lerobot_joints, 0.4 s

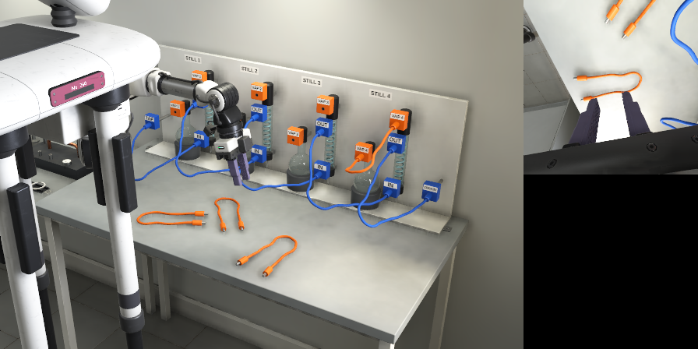R joints -41 95 81 137 -99 -78 -8, 528 -206 200, 0 -25 -97, 100 3 -1, 32. Torso joints 677. Base. Camera -814 -1066 999, 77 46 -44, 51 -86 1
{"j1.pos": -41.4, "j2.pos": 95.3, "j3.pos": 81.0, "j4.pos": 136.8, "j5.pos": -98.7, "j6.pos": -78.1, "j7.pos": -8.0, "grip.pos": 29, "t1.pos": 677.1, "forward.pos": 0.0, "left.pos": 0.0, "turn_left.pos": 0.0}

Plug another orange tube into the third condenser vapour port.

{"j1.pos": -39.5, "j2.pos": 91.4, "j3.pos": 83.7, "j4.pos": 136.8, "j5.pos": -98.6, "j6.pos": -77.4, "j7.pos": 8.2, "grip.pos": 29, "t1.pos": 678.5, "forward.pos": 0.0, "left.pos": 0.0, "turn_left.pos": 0.0}
